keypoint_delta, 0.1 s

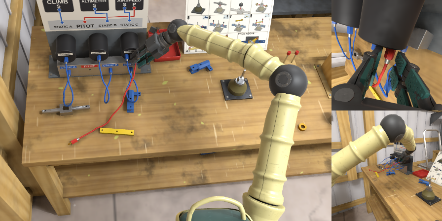R -14 1209 975, -67 74 -8, 74 67 9, 28. Camera 1354, 7 85 52, 100 -9 0

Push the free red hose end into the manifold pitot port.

R506493497
